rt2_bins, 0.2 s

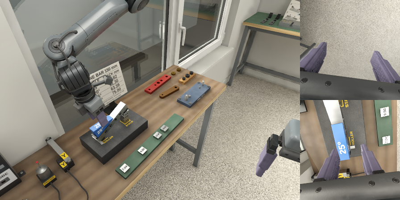R 454 -458 177, -21 4 -98, 22 98 -1, 46. L 516 87 318, 0 0 -100, 0 100 0, 94. Base. Camera 809 -60 667, -69 -37 -63, -47 89 -1

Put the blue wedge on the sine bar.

0 131 142 139 128 127 128 28 128 128 128 128 128 128 0 128 128 128
